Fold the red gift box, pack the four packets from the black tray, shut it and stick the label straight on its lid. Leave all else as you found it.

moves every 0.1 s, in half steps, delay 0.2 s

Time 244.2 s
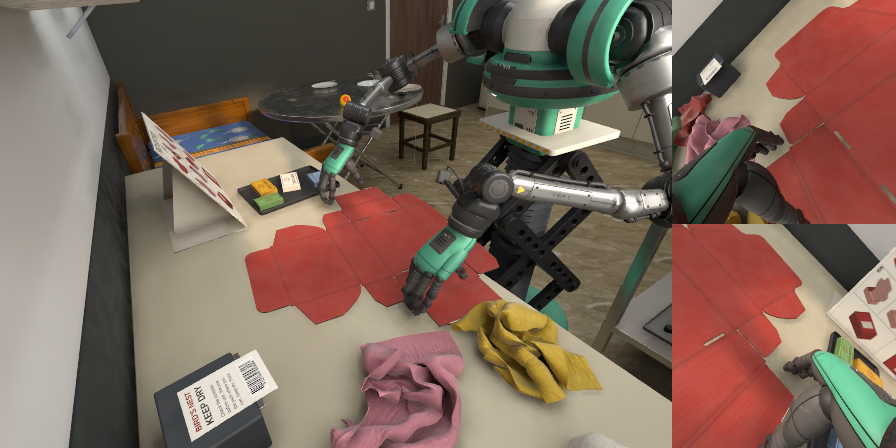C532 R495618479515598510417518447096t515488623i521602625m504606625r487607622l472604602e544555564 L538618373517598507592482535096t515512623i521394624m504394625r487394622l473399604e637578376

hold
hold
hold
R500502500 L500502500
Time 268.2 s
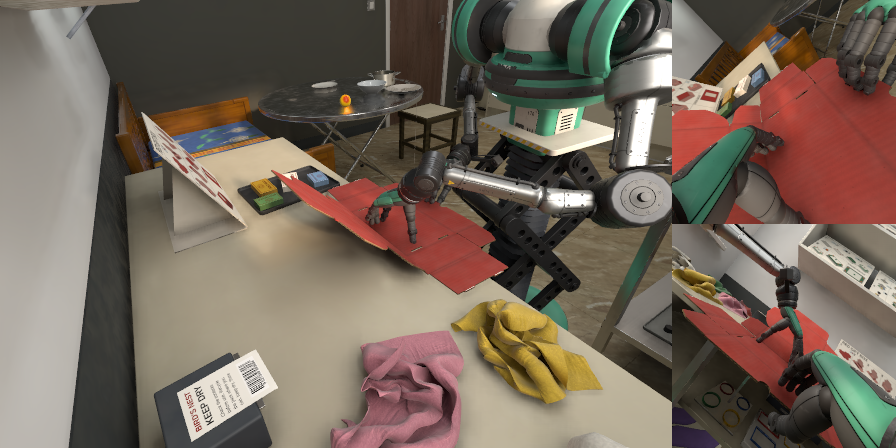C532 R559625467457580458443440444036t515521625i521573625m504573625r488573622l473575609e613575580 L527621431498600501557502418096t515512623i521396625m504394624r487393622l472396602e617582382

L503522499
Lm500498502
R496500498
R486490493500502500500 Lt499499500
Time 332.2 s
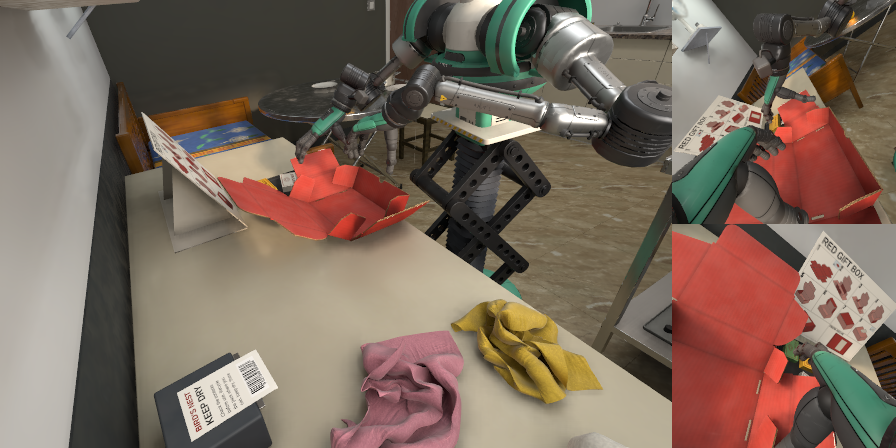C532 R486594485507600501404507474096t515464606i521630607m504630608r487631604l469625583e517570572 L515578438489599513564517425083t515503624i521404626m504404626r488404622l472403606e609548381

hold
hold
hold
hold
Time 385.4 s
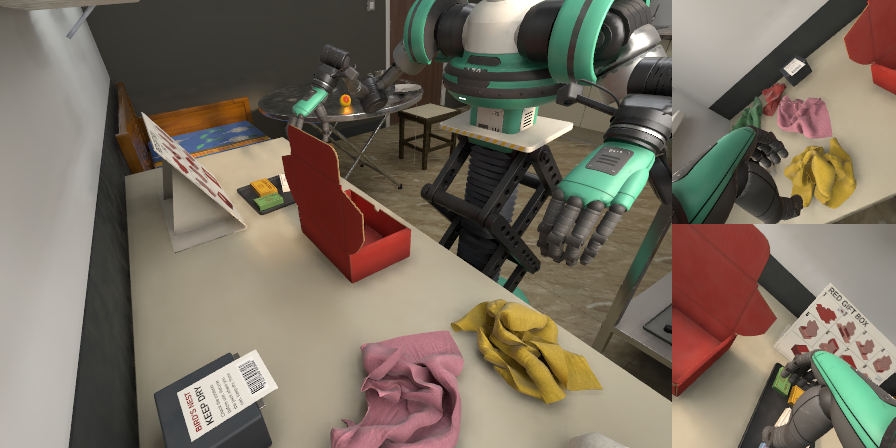C532 R476579482500600500416500445068t515505624i521588626m504588625r488589622l472590609e524571566 L574577350501600499584499555052t515487624i521420625m504420625r488419621l473417609e652579397

hold
hold
hold
hold
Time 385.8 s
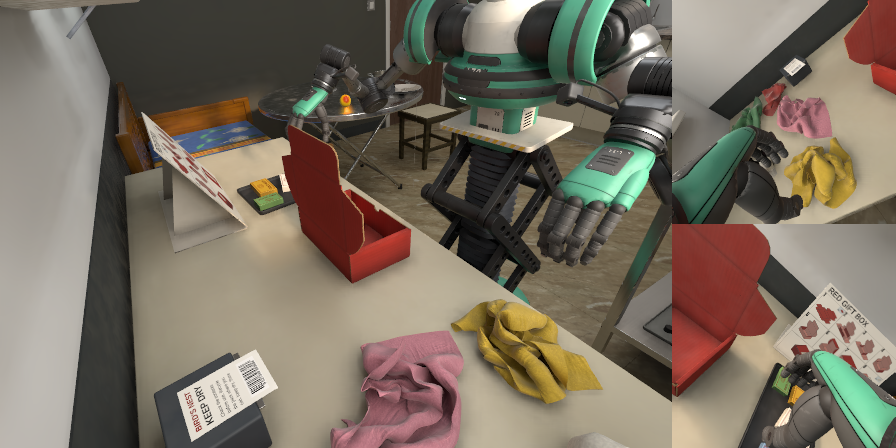C532 R476579482500600500416500445068t515505624i521588626m504588625r488589622l472590609e524571566 L574577350501600499584499555052t515487624i521420625m504420625r488419621l473417609e652579397

hold
hold
L496538479500502500500
L490576457
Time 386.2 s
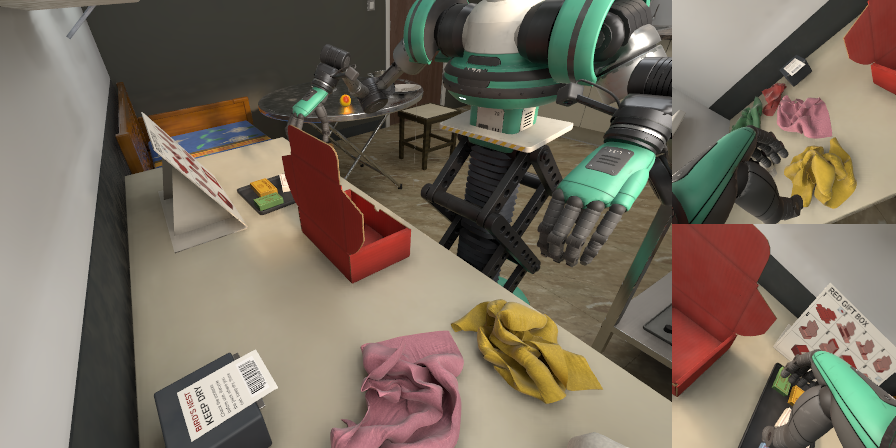C532 R476579482500600500416500445068t515505624i521588626m504588625r488589622l472590609e524571566 L574577350501600499584499555052t515487624i521420625m504420625r488419621l473417609e652579397

L488596445502504500500
L488596445500504502500
L490598449500504502500
L492598456
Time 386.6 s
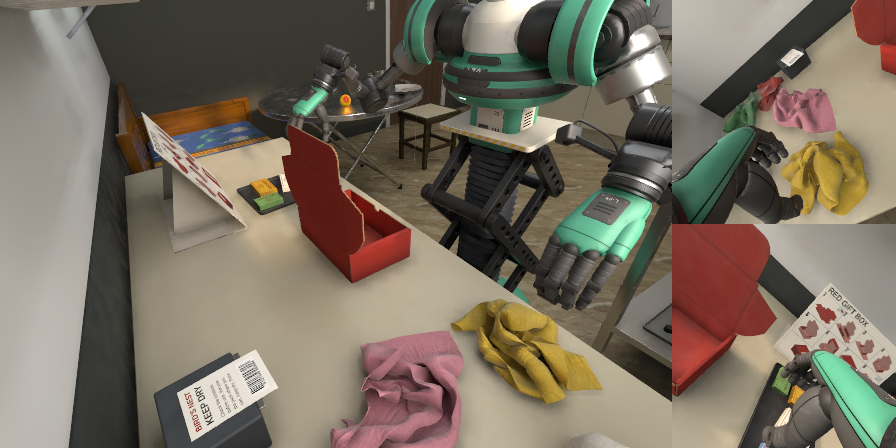C532 R476579482500600500416500445068t515505624i521588626m504588625r488589622l472590609e524571566 L573589343501600500585499553052t515487624i521420625m504420625r488419621l473417609e652580399

L494594468500502502500
L497588483
L499572494
L500554502
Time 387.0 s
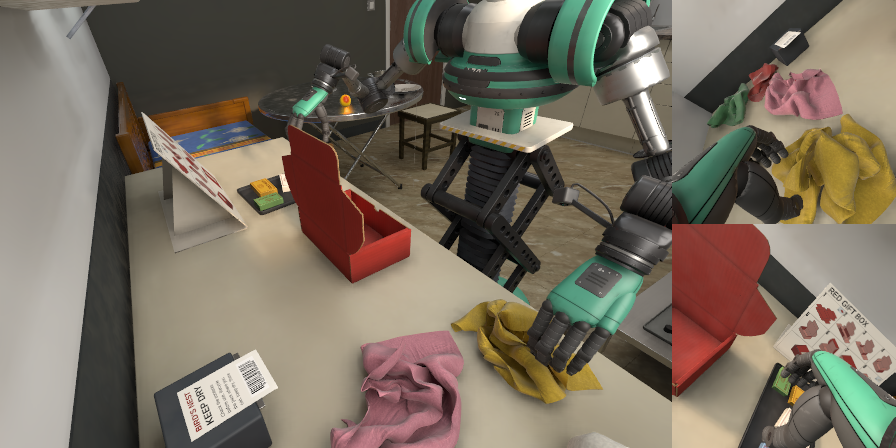C532 R476579482500600500416500445068t515505624i521588626m504588625r488589622l472590609e524571566 L571611334500600501586499551052t515487624i521420625m504420625r488419621l473417609e650582401

L493530517
L484512530
L479502535
L479500537m500499500
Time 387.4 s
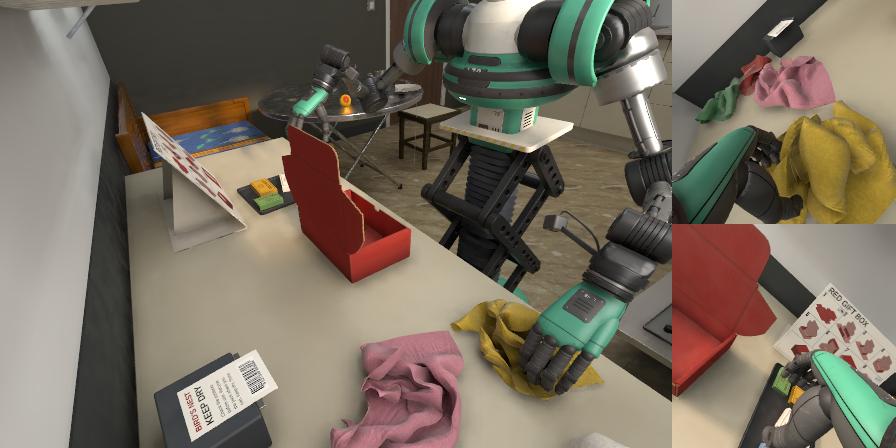C532 R476579482500600500416500445068t515505624i521588626m504588625r488589622l472590609e524571566 L570621335500600501586500551052t515487624i521420625m504420625r488419621l473417609e649584405

L481500537i501500500
L481500537
L481500535
L484492531t500503500i500497500m500497500r500497500l500498500
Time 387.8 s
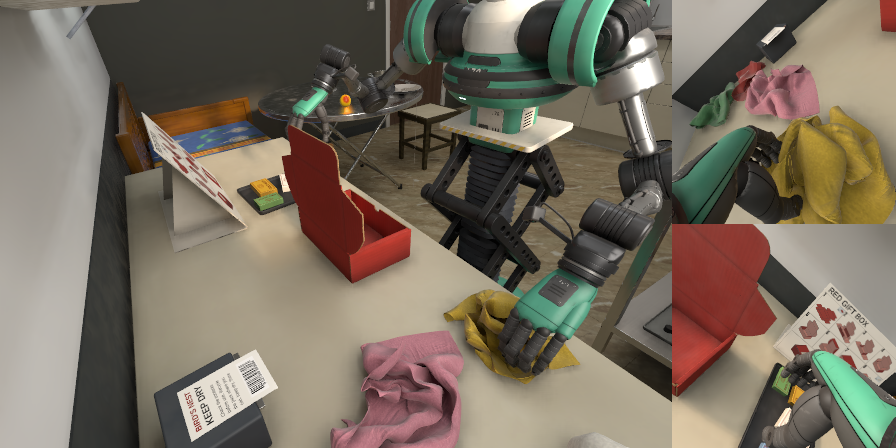C532 R476579482500600500416500445068t515505624i521588626m504588625r488589622l472590609e524571566 L566621342500600500586500551052t515487624i521420625m504419625r488419621l473417609e649586408

L495452515t500509500i500491500m500492500r500492500l500495500e496500497
L506410501t500512500i500487500m500488500r500488500l500491499e496492479
L509390514i500491500
L506392540t500505500
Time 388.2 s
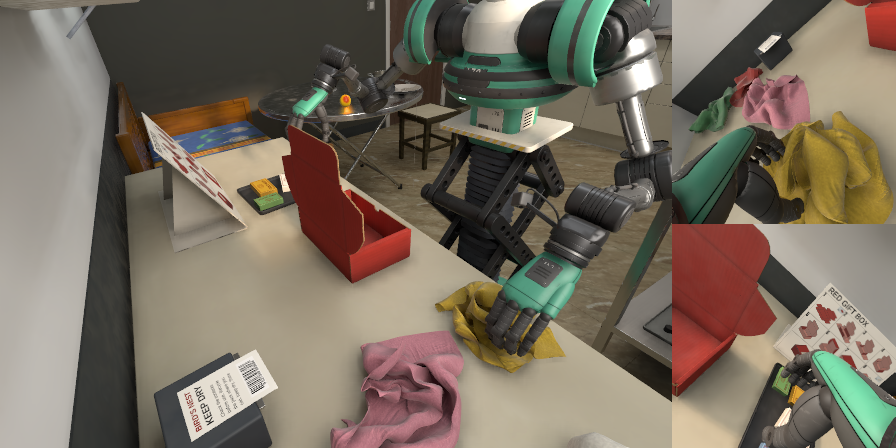C532 R476579482500600500416500445068t515505624i521588626m504588625r488589622l472590609e524571566 L563615348500600500586500551064t515492624i521413625m504414625r487413621l473412609e649587410

L503394558l500497499
L502396564
L502398564
L501406559
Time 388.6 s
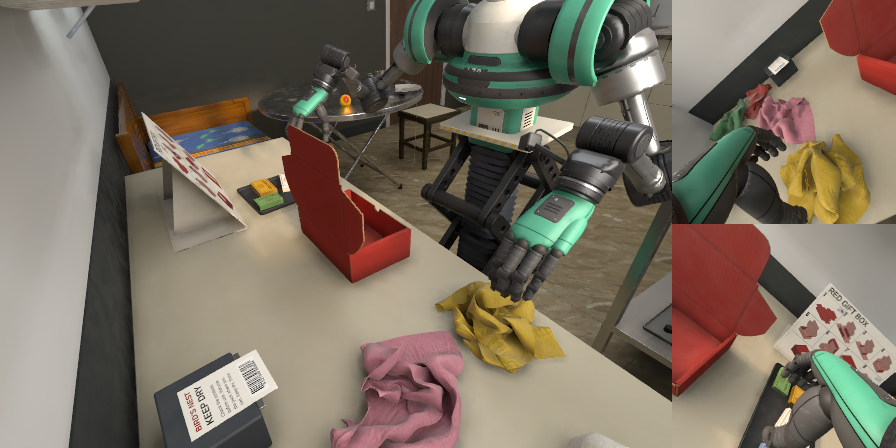C532 R476579482500600500416500445068t515505624i521588626m504588625r488589622l472590609e524571566 L564592356499600500586501551078t515500624i521407625m504407625r487406621l473406607e649585406

L501438539
hold
hold
hold
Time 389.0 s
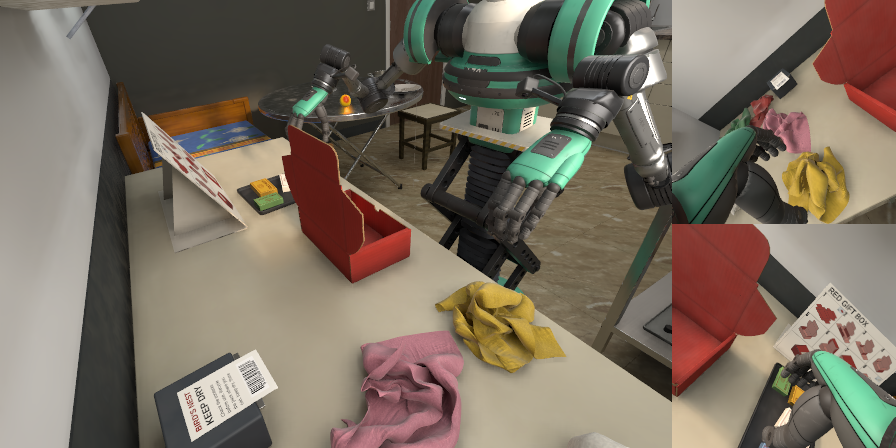C532 R476579482500600500416500445068t515505624i521588626m504588625r488589622l472590609e524571566 L565577366499600500586501552078t515500624i521407625m504407625r487406621l473405607e646583400

R500514518500476500500t500495500i500505500m500506500r500505500l500505498
R499530536500454500500t500489500i500511500m500511500r500511500l500509496
R499540547500442500500i500510500m500510500
R499538547500442500500m500506500l500505498e543492541
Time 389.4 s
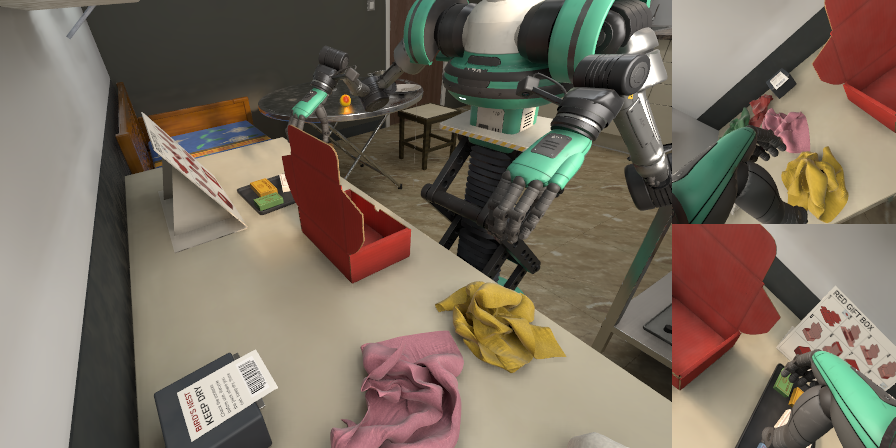C532 R476581484500600500423500436074t515502624i521592626m504591625r488592622l472593608e525570568 L565577366500600501586500551078t515500624i521407625m504407625r487406621l473405607e645583400

R499538545500442500500l500501500e535494529
R497538544500442498500l500501500e524494521
R497538544502442498500
R499538545500442500500
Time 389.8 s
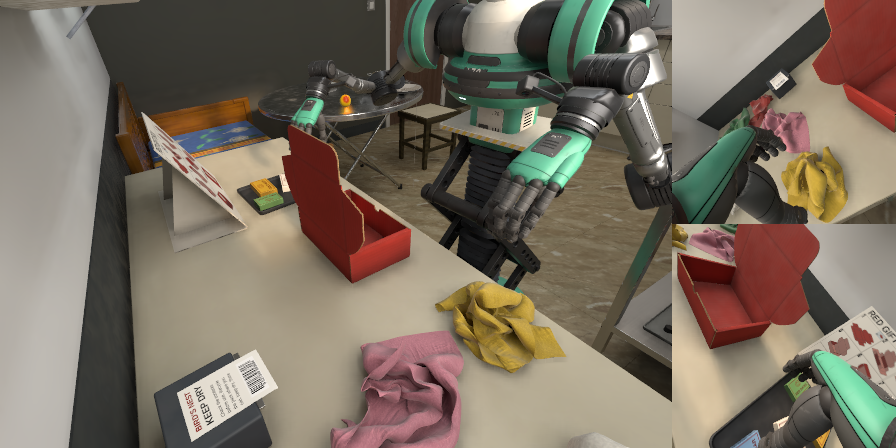C532 R475589494500600500455500410091t515494624i521600626m504600625r488600622l472600605e534568577 L565577366500600500586500551078t515500624i521407625m504407625r487406621l473405607e645583400

R499538547500442500500
R499538547500442500500
R498538544502442500500
R498536540500444500500
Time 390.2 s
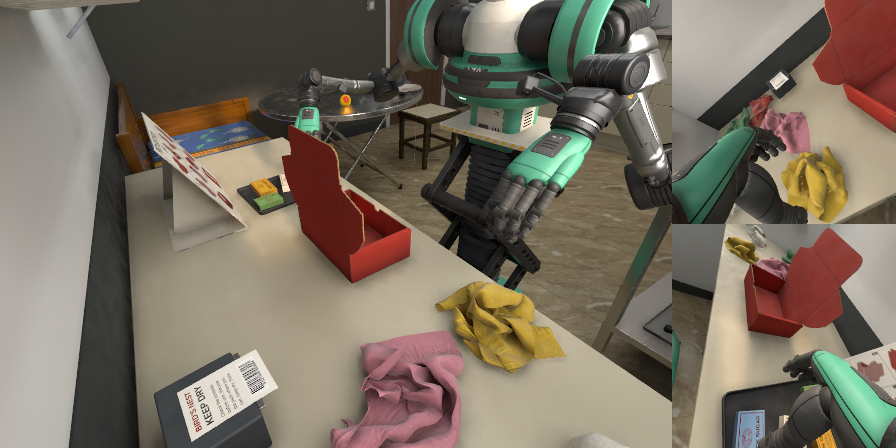C532 R475597503500600500495500400091t515494624i521600626m504600625r488600622l472600605e536566580 L565577366500600500586500551078t515500624i521407625m504407625r487406621l473405607e645583400

R499532538500450498500
R500526533500458498500
R500514520502474500500
hold
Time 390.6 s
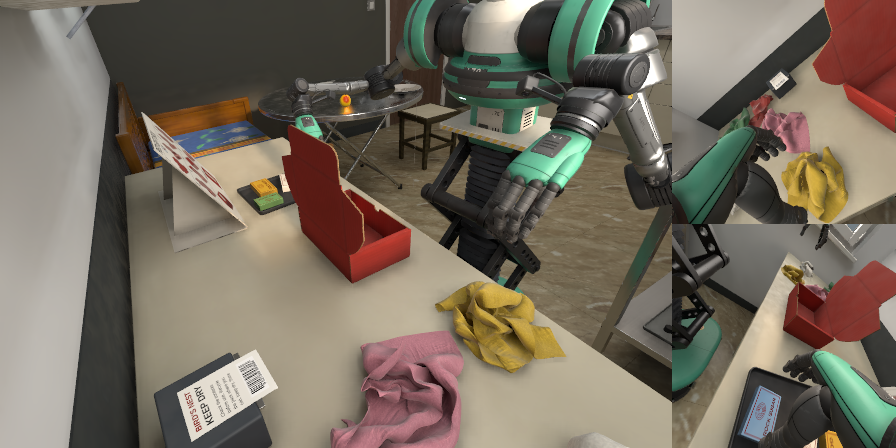C532 R475604512500600499533499406091t515494624i521600626m504600625r488600622l472600604e532564580 L565577366500600500586500551078t515500624i521407625m504407625r487406621l473405607e645583400

R500500500
hold
R500506500
R500536498500502500500
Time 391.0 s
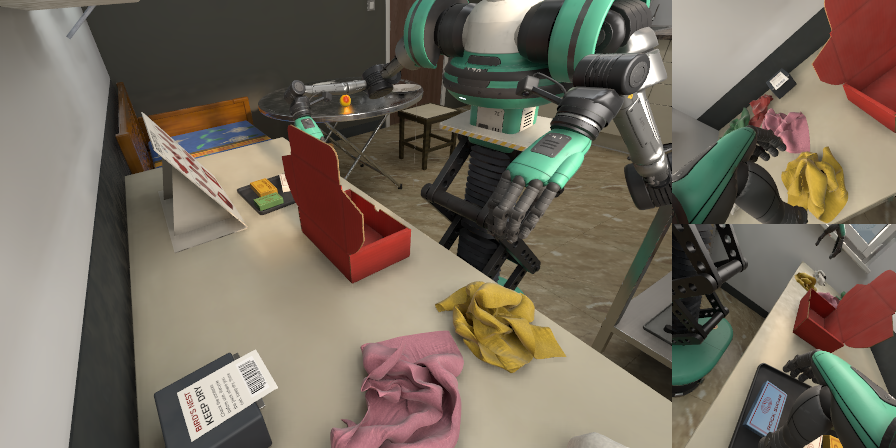C532 R475606513500600500540500408091t515494624i521600626m504600625r488600622l472600604e530563580 L565577366500600500586500551078t515500624i521407625m504407625r487406621l473405607e645583400

R499564496500504500500
R498566498
R500550500
R500528500
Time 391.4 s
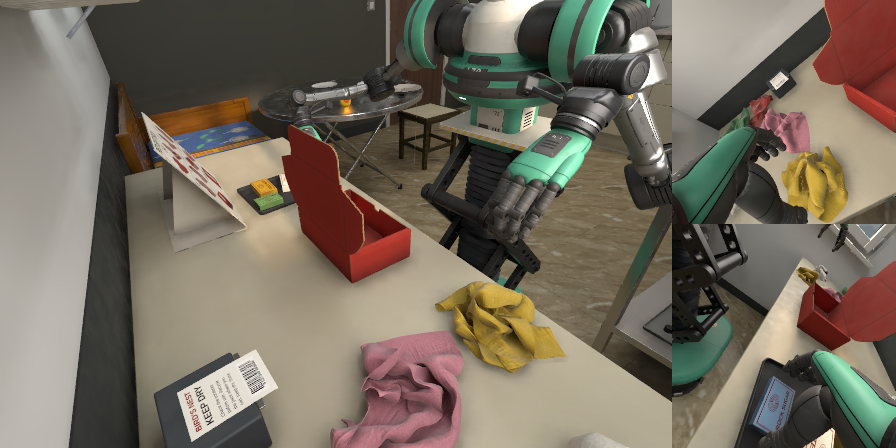C532 R474614513500600500538500408091t515494624i521600626m504600625r488600622l472600604e531565578 L565577366500600500586500551078t515500624i521407625m504407625r487406621l473405607e645583400

hold
hold
Rt500504500i500498500m500498500r500498500
Rt500506500i500496500m500495500r500496500l500498501
